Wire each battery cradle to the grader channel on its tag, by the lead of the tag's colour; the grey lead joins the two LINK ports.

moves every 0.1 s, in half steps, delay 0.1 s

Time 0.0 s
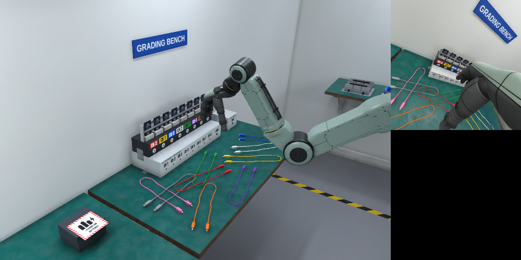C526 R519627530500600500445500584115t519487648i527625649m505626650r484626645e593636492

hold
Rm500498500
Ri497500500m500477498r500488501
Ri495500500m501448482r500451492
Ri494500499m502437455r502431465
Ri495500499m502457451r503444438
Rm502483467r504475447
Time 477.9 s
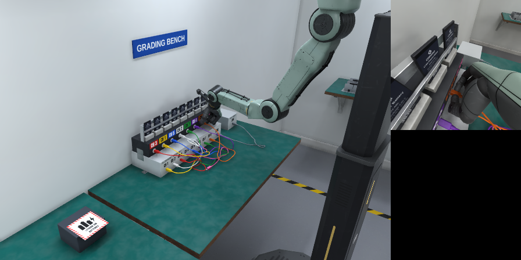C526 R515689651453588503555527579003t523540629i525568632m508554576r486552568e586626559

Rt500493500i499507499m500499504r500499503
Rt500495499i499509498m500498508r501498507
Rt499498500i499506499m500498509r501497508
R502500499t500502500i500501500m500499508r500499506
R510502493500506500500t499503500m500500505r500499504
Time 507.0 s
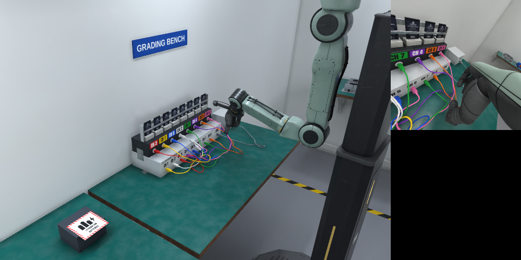C526 R544675605483598505528500596025t522525629i522587631m507552590r487548580e618636524

hold
hold
hold
hold
hold
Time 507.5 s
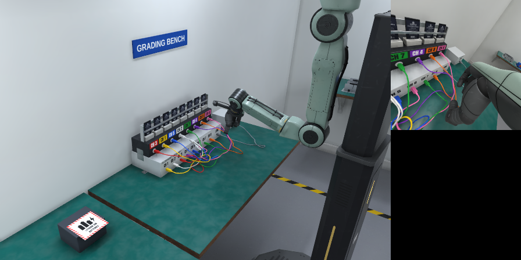C526 R543675605483598505528500596025t522525629i522587631m507552590r487548580e618636524

done
